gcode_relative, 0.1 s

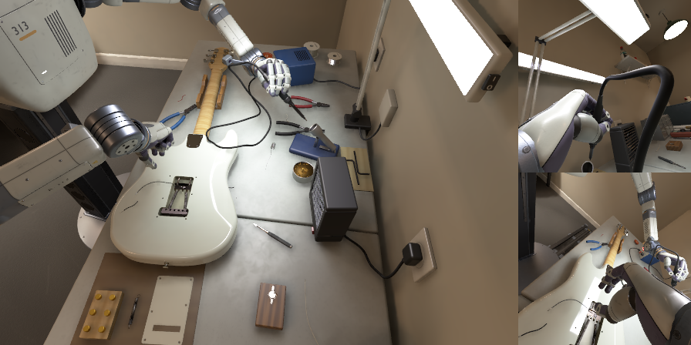R 414 -111 163, 0 0 -100, -24 97 0, 26, tips 15 27 124, 24 67 125, 6 67 125, -10 40 66, -22 39 60. L 634 176 203, 44 -84 -31, -44 10 -89, 0, tips 15 -45 122, 22 -50 125, 6 -48 122, -12 -57 121, -28 -47 109. Base. Camera 806 -482 716, -19 58 -79, 95 31 0

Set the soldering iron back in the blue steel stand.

G4 P0
